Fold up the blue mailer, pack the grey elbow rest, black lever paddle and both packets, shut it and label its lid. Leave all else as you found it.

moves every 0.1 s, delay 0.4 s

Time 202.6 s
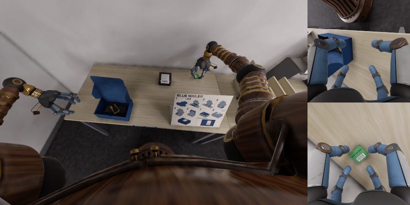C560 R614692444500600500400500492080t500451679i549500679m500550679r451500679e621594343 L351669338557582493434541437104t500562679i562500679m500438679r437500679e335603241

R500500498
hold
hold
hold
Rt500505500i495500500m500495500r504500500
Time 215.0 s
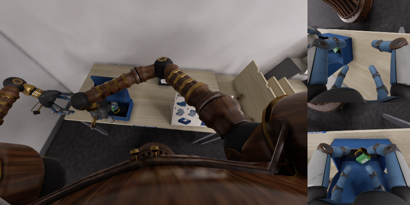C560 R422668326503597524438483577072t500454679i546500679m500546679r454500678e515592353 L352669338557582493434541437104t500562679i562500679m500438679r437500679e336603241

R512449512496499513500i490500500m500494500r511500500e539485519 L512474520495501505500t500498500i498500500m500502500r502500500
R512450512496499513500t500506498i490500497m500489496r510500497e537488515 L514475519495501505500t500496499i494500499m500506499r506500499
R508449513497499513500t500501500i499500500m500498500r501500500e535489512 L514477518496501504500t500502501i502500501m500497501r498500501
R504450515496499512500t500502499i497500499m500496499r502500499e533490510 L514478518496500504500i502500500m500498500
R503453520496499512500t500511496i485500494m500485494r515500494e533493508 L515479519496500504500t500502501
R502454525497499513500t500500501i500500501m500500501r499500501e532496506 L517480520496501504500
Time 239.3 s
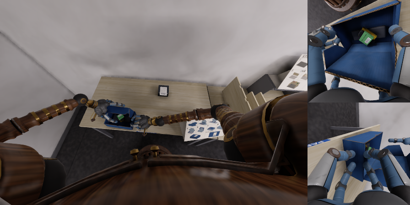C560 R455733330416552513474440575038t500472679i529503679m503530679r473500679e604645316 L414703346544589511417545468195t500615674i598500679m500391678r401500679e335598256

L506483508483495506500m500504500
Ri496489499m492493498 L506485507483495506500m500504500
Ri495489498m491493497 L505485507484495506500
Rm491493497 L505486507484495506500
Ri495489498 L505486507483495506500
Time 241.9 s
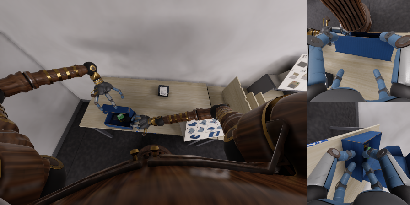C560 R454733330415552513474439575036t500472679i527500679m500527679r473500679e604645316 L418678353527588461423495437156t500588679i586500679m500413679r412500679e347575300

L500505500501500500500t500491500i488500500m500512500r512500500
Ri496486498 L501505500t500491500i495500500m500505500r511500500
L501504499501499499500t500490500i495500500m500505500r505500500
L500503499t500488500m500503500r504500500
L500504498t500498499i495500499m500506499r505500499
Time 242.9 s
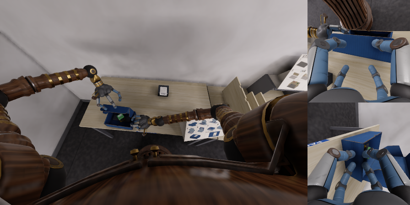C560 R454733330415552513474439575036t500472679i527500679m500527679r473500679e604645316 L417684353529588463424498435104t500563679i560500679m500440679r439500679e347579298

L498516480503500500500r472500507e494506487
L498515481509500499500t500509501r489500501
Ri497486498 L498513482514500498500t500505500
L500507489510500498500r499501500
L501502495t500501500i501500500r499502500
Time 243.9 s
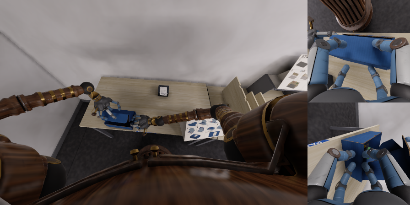C560 R454733330415552513474439575036t500472679i527500678m499527679r473500679e604645317 L415698339531592478424510436104t500564679i559500679m500441679r439497679e338584280

Ri498486499m489492497 Lt500500501i505500502m500495502r502503501
Lt500504501i509500503m500490503r497503501
R504505500 Lt500506502i510500503m500490503r495503502
R506502499500500498500 Li508500501m500492501r494503501
R508500498500499498500i498487499m489493496 Lt500504501i506500501m500494501r494503502
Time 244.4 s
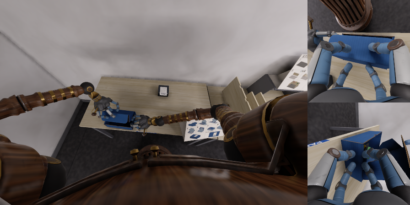C560 R454733329415552512474439575035t500472679i526500678m500527679r473500679e604645316 L415698338531592478424510436073t500550676i542500675m500458675r451497676e338584280

R509499498 Lr495503501
R508502499500499499500i499490500m491496497 L501500499t500502500i503500500r496503501
R506507499i500492500 Lt500502500i502500500m500498500
R504509500m493498498
R504508500i500493500m493498498 Li501500500
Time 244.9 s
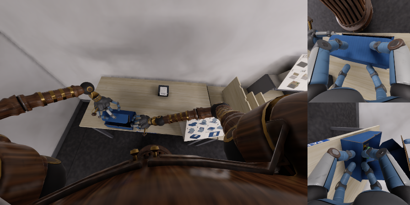C560 R456732329416553511472440575032t500472679i526496678m498524678r473500679e606643318 L415698338531592477424510436092t500556678i555500678m500444678r445497678e338584280

Ri500494500
Rm492497499 Lm500499500
Ri499493500m492497499 Lr499501500
R502504501i499494500m492497499 Li501500500
R502500501m493497499
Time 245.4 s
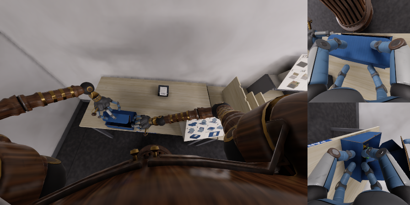C560 R456733329415552510472440575034t500472679i527497679m499526678r473500679e606643318 L415698338531592477424510436096t500558678i557500678m500442678r443499678e338584280

R502497501
R502496501i499496500
R504496500m495499499
R507496499m497501500
R508498499i500499499m498501499
R506502499i501505500m499501500
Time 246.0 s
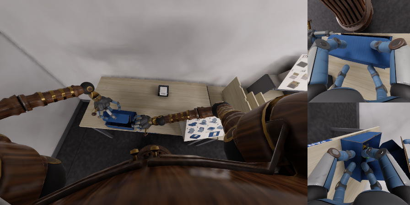C560 R456732329416553510472440575033t500472679i527496679m498525678r473500679e606642319 L415698338531592477424510436097t500558678i558500678m500442678r443498678e338584280

R503506500i501506500
R501508500m500501500
R501509499m501499500
Ri500501500m501498500
Rm500496499
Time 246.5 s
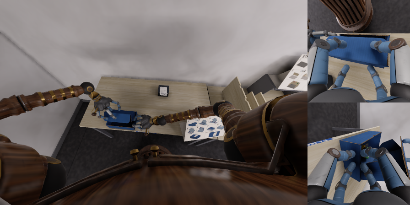C560 R458731328416553511471440575035t500472679i526494679m494526678r473500679e607641319 L415698338531592477424510436097t500558678i558500678m500442678r442498678e338584280

Ri498498499
Ri497498499m499494498
Ri496498499 L504498501498499500500
Ri496497499m499493498 L510494506494498501500
Ri495497498 L514491509492498501500
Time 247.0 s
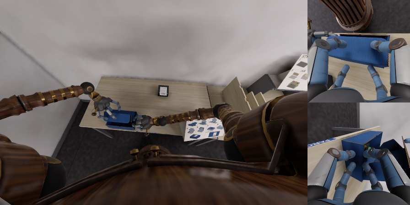C560 R459733329416552511472439575039t500472679i530502680m500531680r473500679e607643316 L415698338531592477424510436098t500559678i558500678m500442678r442498678e338584280

Rm499492498 L514488511492498501500r500501500
Ri495497498 L510487512494498500500e511497522
Ri494497498m498492498 L506486512496499500500e509493519
R500501499m498492498 L503487510497500500500t500501500i501500500m500499500r499500500e507495514
R500496499i493497498m498491497
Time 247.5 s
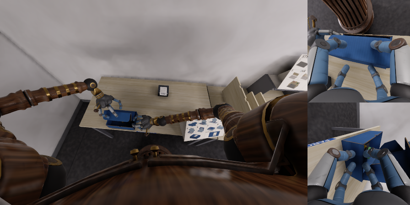C560 R459733329416552511472440575038t500472679i529501679m500530679r473500679e607643316 L419695341531590468426502433098t500559678i558500678m500442678r441499678e342584289

R499496499 Lt500501501
Ri495498499
hold
R501499499i498500499m500497499 L501499499
Ri499500499m500498499
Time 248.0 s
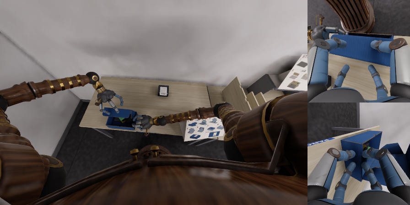C560 R459732329416553511472440575033t500472679i526499678m499525678r473500679e608642317 L421690345531588464426498433099t500560678i559500678m500441678r441500678e345582294

Ri500501500m501500500
Ri501501500
Rm500502500
Ri501501500 Lt500500499
R501497499i502501501m500503501
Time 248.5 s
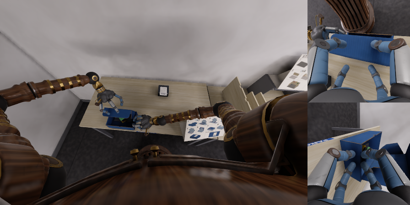C560 R458732329416553511472440575032t500472679i525499678m500523678r473500679e607641318 L421690345531588464426498433100t500560679i559500678m500441678r441500678e345582294

R502493498i502501501m500503501
R504493498500500501500
R508497498
R508501498i501500500
R504505499
R501509499
R501511500
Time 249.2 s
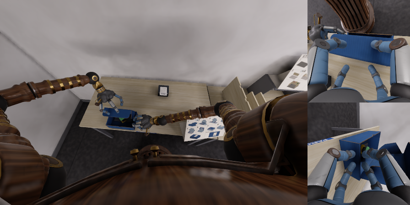C560 R460730328416553511472440575035t500472679i526500679m500527678r473500679e610640318 L421690345531588464426499433100t500560678i559500678m500441678r441500678e345582294

R501508500
Lt500499501
Ri496496499
Rm497498500
Ri495494499m496497500
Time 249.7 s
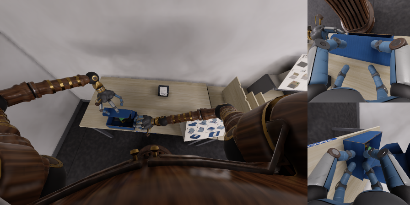C560 R461733328415552511472440575037t500472679i530503679m502529679r473500679e610643314 L421690346531588464426499433100t500560678i559500678m500441678r441500678e345582294

Ri494494499
Ri494493498
Ri493493498m495497499 L499499499
Lt500500499
Ri492492497m495497499 Lt500500499
Rm494497499
Ri492491497
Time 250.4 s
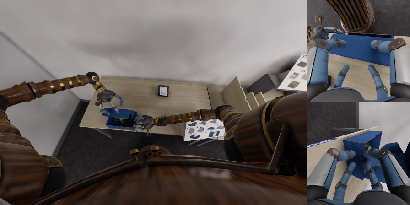C560 R461733328415551511473439575037t500472679i530503680m502528679r473500679e610643314 L421690346531588464426498433099t500560679i559500678m500441678r441500678e345582294

Rm494497499 L501501497
Ri492491496 L500508491501500500500
Ri491490496m494497499 L499515485503500500500
L498517481506500500500
Rm494497499 L498516480509500499500
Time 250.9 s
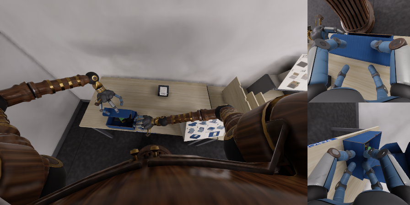C560 R461733328415551511473439575036t500472679i529502680m501528679r473500679e610643314 L421690346531588464426499433099t500559678i559500678m500441678r441500678e345582294

Ri491490496 L498514481513500498500e486503469
Rm494497499 L499511484514500498500r500501501
Ri490489496 L500506490509500499500t500500501r500502501
Lr500502501
Lt500501501
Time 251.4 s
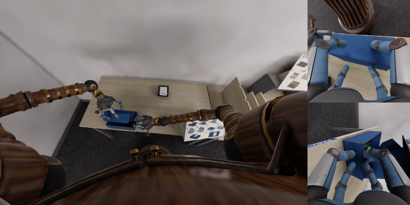C560 R461733328415551511473439575036t500472679i529502679m501527679r473500679e610643314 L420699337532592477426509433099t500560678i559500678m500441678r441499678e339585282

hold
Ri490488495
L501501498502500499500
L500507494508500499500
Ri490488495 L500512491513500499500t500499499
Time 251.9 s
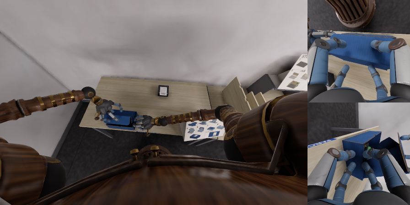C560 R460733328415551511473439575036t500472679i528501679m500527679r473500679e610643314 L419701335532593484426515434100t500560679i559500678m500441678r440500679e337585276

Rm494497500 L501515492515500498500r500501499
Ri490487495 L501517496514500498500
L501519500511500499500
L502517503508500499500
Ri490487495m495498499 L502510503r500499500
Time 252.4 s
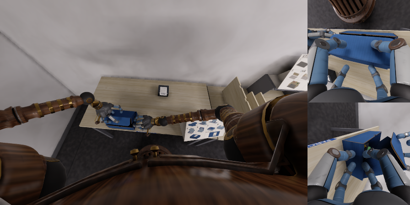C560 R460732328415551511473439575035t500472679i528501679m500527679r473500679e610643314 L419704333534594497426524437100t500560679i559500678m500441678r440500679e335587269

Lt500499500
L501500500
Ri489487495
Rm495499500 L501501499
L500506498501500500500t500498501
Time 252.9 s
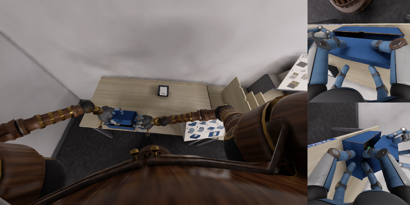C560 R461732329415551511473439575035t500472679i528500679m500526679r473500679e610643314 L420712334535593510427534441100t500560678i559500678m500441678r440501678e334595259

L499511496503500499500
L500513494505500499500
L500512492505500499500
Rm496499500 L500508494t500498499r499503501
hold
Rm496500500 Lt500497499r501505502
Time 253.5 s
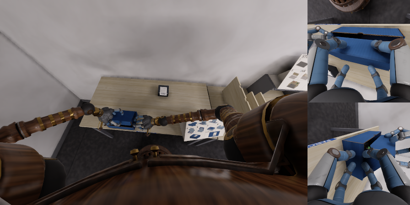C560 R460732329415551511473440575035t500472679i528500679m500527679r473500679e610643314 L419716333536592515427537442100t500560680i559500678m500441678r441498678e335599254

Lr501506501
L501502498500501500500t500496499r501507501
Ri489486495 L502505490502501500500
L502508483503500499500t500495499r501508501
Rm496500500 L501509479500500499500e500503487
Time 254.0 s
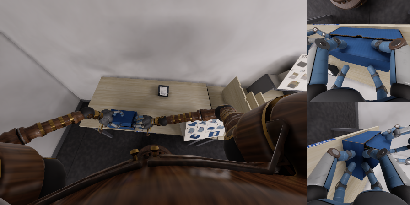C560 R460732329415551511473440575035t500472679i528500679m500527679r473500679e610643314 L419717332536592518428539443101t500561679i559500678m500441678r440497679e335600251

L500509479497500500500t500499500r504507500e499498497
L500509482496500500500t500502501r504504500e499498501
L499510485496500500500e501501502
Ri489486494 L499510489497500500500t500502500r503501499
Rm497501500 L500509491498500500500r502500499
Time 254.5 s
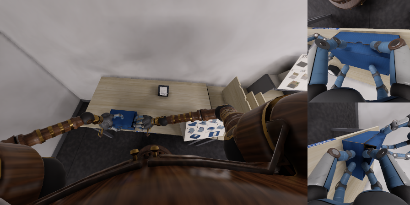C560 R461732329415551510473440575035t500472679i527500679m499527679r473500679e610643315 L419721324536591520427541445096t500557678i559500678m500441678r439503680e335602244

L500509492r502499499
L500508494r500499500
L501505496
Lr499502500
Ri488485495 Lr499503501
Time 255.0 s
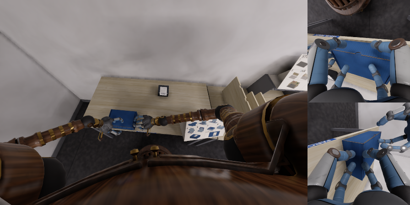C560 R460732329415551510473440575035t500472679i528500679m500527679r473500679e610643315 L419726318536592516427539444099t500559679i559500678m500441678r442503679e335603243

hold
R503505501501500497500t500497500i492485495m498504501r497500500 L502499499t500497500i497500500m500503500r502502501
R510498504502499496500t500492499i498485495m498511500r491500500 L503485500498500499500t500491500i492500500m500508500r508501501
R519489506502498495500t500489499i504485495m499516500r488500500 L504469501498499499500t500488500i489500500m500511500r511501500
R528475502t500491500i511501500m501511500 L507461501498496498500t500488500i489500500m500511500r512500500
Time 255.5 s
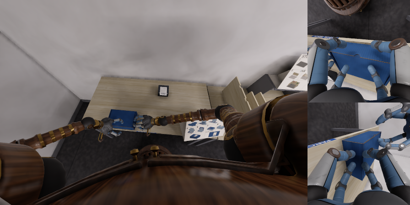C560 R460732329415551510473440575036t500472679i528501679m499527678r473500679e610643315 L418727318535592517427539444099t500559679i559500678m500441678r441499678e335604241

R534465497i513509504m502504500 L511462501497493496500t500488500i489500500m500511500r512500500
R532458495500499499500i509510504m502499500 L516464503497490494500t500488500i489500500m500511500r511500500
R529455497499498499500i505509502 L519467504496488493500t500488500i489500500m500511500r512500500
R531458501497498498500i503505501m501499500 L519469505496486492500t500488500i489500500m500511500r512500500
R536462504496497496500 L519469506496486492500t500489500i489500500m500511500r512500500
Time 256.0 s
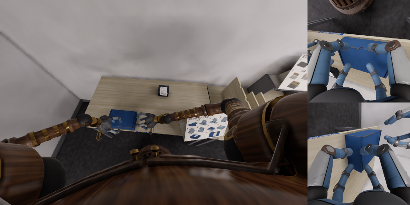C560 R472723329417555510469440574061t500461679i534491676m498541679r461500679e620630320 L421712317537591516432539438071t500544679i547500678m500454678r454500679e333597238

R541466505495496495500 L519468506496486492500t500495500i489500500m500511500r507500500
R543469506495496495500 L519468505496487492500t500497500i495500500m500505500r505500500
R544469505495496495500 L520468504496487492500i495500500m500505500r504500500
R545469505495496495500 L518471503496488493500t500496498i497500498m500503498r505500498
R545470506494496495500 L510483502498492496500t500492496i490500495m500510495r511500495
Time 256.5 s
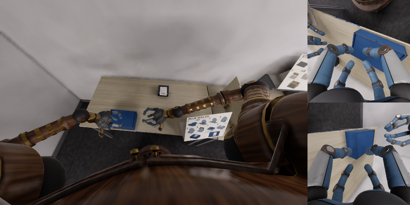C560 R491702330421561504463447576060t500460679i540499679m500540679r461500679e632599331 L431694321545587520456541420038t500527679i530500679m500470679r470500679e334599233

R544471506494496495500 Lt500500501i499500500m500501500r501500500
R544471506494495494500e497432501 Lt500503502r498500502
R545472506494495494500e495437497
R547476505494496494500e497444492
R549480505495496495500e501455487
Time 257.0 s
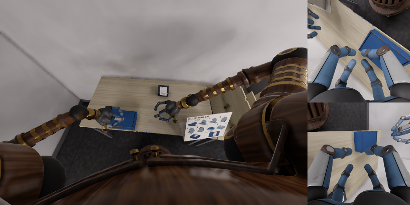C560 R515685333427568492453458578060t500460679i540499679m500540679r461500679e637561335 L437682323549584523474540412024t500521677i522500676m500478676r479500676e335602230

R552484504495496495500e505466483
R553488504494496495500e508474482
R553493503495496495500e510484482
R554497503495496494500e511491483 L501500499
R554501502495496495500e513498483
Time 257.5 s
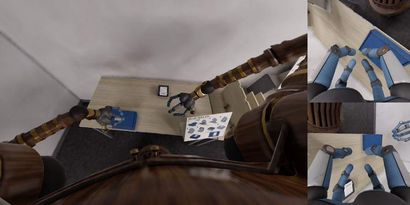C560 R542673336436574480443472577060t500460679i540499679m500540679r460500679e638533328 L438682323550584523474540412031t500526679i525500678m500475678r475500679e335602230

R553504501496496495500e517507480
R553505500496496495500e522514476
R554505500496496495500e524519473
R554506501496497495500e523522473
R554506501496497495500e521526474
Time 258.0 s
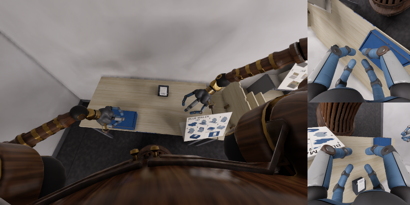C560 R568672337444577471437483576060t500460679i540500679m500540679r460500679e644528320 L438683323550584523474540412031t500526679i525500678m500475678r475500679e335602230

R553506501496496494500e520528474
R548506500496497495500e516529479
R528503499497498497500e508519490
R509501499
hold
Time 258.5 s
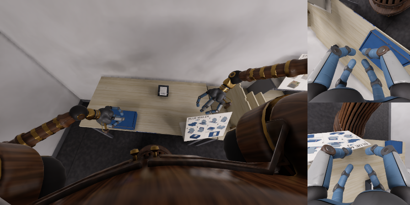C560 R597675337453579462431494572060t500460679i540500679m500540679r460500679e656537304 L437682323549584524474540412031t500526679i525500678m500475678r475500679e334602230

hold
hold
hold
R499500498 L500499498
R498500498
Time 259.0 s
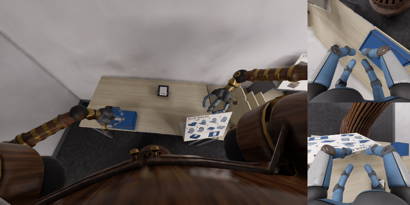C560 R608676338456580458429499571060t500460679i540500679m500540679r460500679e661545298 L437682323549584523474540412031t500526679i525500678m500475678r475500679e334602230

hold
hold
R501501499t500501500
R508512495t500506500i495500500m500495500r505500500e507521490
R514523491500500501500e513539478
R516529489500501502500t500506500m500495500e512542476
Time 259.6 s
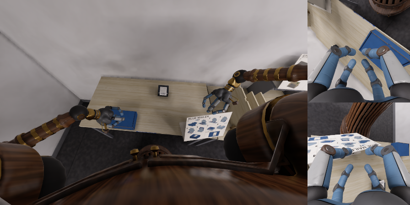C560 R607676337457580458429499571060t500460679i540500679m500540679r460500679e660545298 L437682323549584523474540412031t500526679i525500678m500475678r475500679e334602230

R513529488t500506500i495500500m500495500r505500500e507534486
R507527486t500506500i495500500m500495500r505500500
R502524486t500506500m500495500r505500500
R499515491t500506500i495500500m500495500r505500500
Rt500506500i495500500m500495500r505500500
